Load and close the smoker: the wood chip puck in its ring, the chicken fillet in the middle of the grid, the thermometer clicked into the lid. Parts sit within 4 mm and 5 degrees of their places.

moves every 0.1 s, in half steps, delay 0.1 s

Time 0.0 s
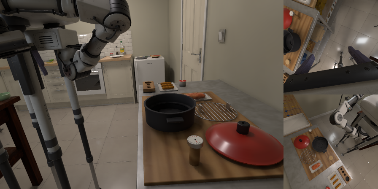C521 R414525352535592482424517437110e480484390

hold
R520496502
R548492503
R578490508500498502500
R595488514498496502500e558514591
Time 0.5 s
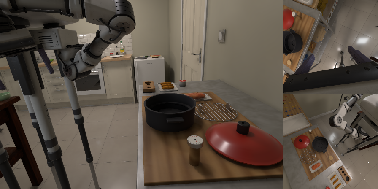C521 R424524352535592482424516437110e486487396

R604490521498494502500e557510609
R603492529498494502500e547508620
R601498537498494502500e536506631
R600502543498492502500e528516628
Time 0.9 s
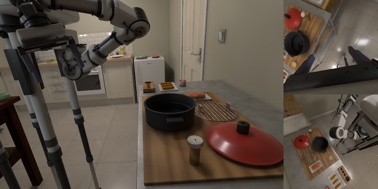C521 R446522358533592482427513433110e497489422

R595506551498492502500e518520629
R593510554498494502500e508522632
R588514560498494500500e495520636
R583518565498494502469e488530629
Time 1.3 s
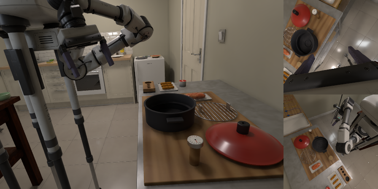C521 R466525370533593482430511429110e499494451

R579520569498494502500e472524632
R577524573498492502500e464530627
R572528576498492502500e452532622
R570530578498494502500e449542613
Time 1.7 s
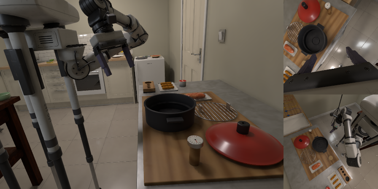C521 R481529383532593482433508426089e494500472

R566530580498494502500e449550599
R562534581500494502500e437538594
R557536585500494502500e432542587
R553538586498492502500
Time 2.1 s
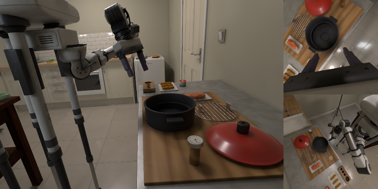C521 R495536401531593482436506423079e482509495

R551540586498492502500
R547544588498494502500
R541546589498494502500
R537548589500494502500
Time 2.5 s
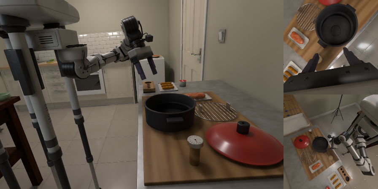C521 R507547422530593481440503420079e464528513

R535552588500492502500
R529556588500492502500
R519562581500494502500
R512566572500496502500e436566515
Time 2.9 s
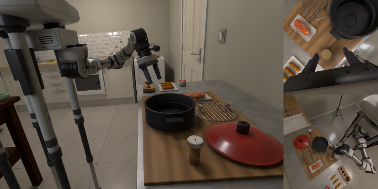C521 R513559440529594481444501417079e449541520

R506562551
R501550528500498500500
R499532510
hold
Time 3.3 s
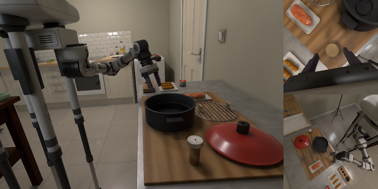C521 R514570448529594481445500416079e441550521

R500502500
hold
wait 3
R500520496
R501540492
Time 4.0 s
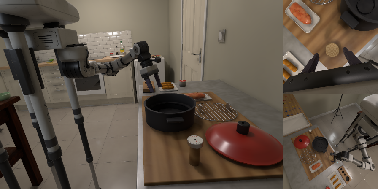C521 R514570448529594481445500416079e441550521

R503548492
R505546494
R502538496
R500526498
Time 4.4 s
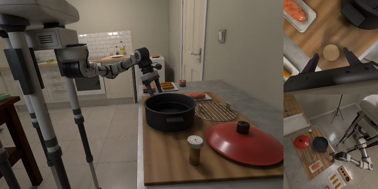C521 R515580446529594481445500416079e439555520

R500514500
hold
R500500500
hold
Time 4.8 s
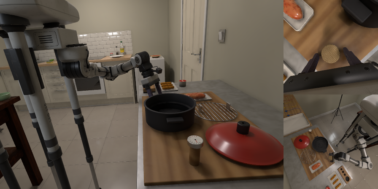C521 R515583446529594481445500416079e438557520

R500498500500500500471
hold
R500500500
hold
hold
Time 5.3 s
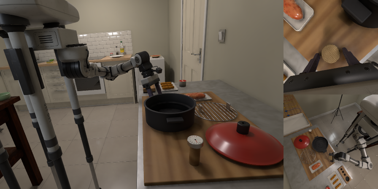C521 R515583446529594481445500416067e438557520

hold
hold
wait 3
R500474498
R500444496
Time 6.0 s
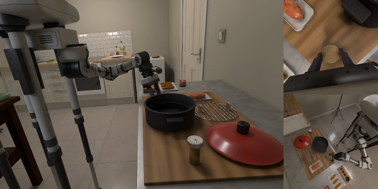C521 R515581446529594481446500416055e439556520

R504422480
R506414460
R511422437
R513440419
